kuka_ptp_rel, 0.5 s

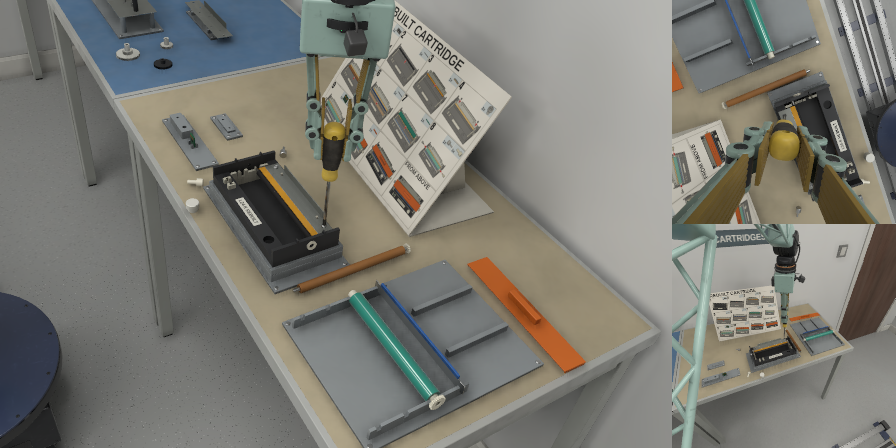R joints 38 32 88 0 60 81, 671 -500 223, 0 0 -100, -87 49 0, 30. Torso joints 15. Base. Camera 197 -1220 818, 43 62 -66, 86 -50 8

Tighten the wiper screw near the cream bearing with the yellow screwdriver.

PTP_REL {A1 -0.06, A2 -0.03, A3 -0.01, A4 0.05, A5 -0.07, A6 -43.27}
GRIP(21.3)
